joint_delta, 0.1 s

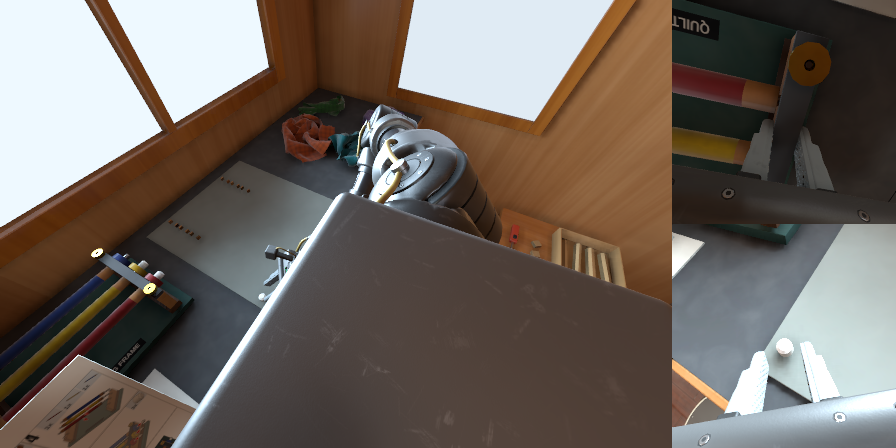R joints 47 63 -118 129 26 -38 -130, 362 -242 50, 57 42 -71, 59 -80 0, 34. L joints 85 8 -117 38 -69 18 -59, 668 234 103, 0 1 -100, 5 100 1, 22. Torso joints 867. Base. Head -64 53. Camera 82 -67 705, 26 -55 -80, -90 -44 0

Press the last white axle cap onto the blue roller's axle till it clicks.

R504471500469494498520500 L500506506506502500501478 B500500500
